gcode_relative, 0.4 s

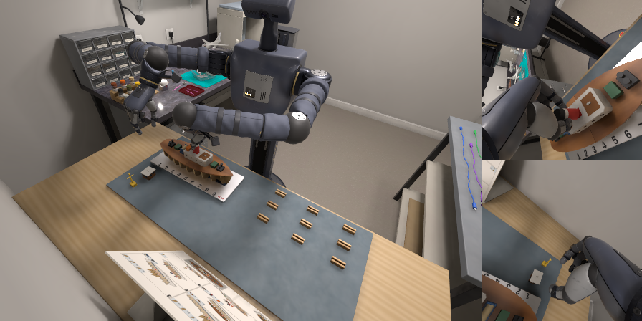R 539 -223 232, 0 -1 -100, 100 -10 0, 27, tips 15 18 125, 15 76 125, 6 44 74, -10 40 66, -22 39 59. L 453 -82 159, 0 -38 -93, 100 -6 3, 10, tips 15 -27 124, 16 -59 125, 6 -45 62, -10 -42 56, -22 -41 51. Base. Camera 963 327 671, -67 -30 -67, -45 89 6

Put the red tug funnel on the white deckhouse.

T1 G91 G1 X0.0 Y0.0 Z0.0 A0.0 B0.0 C0.0 S26.7
T2 G91 G1 X-1.3 Y-0.8 Z-8.0 A0.0 B0.0 C0.0 S0.0
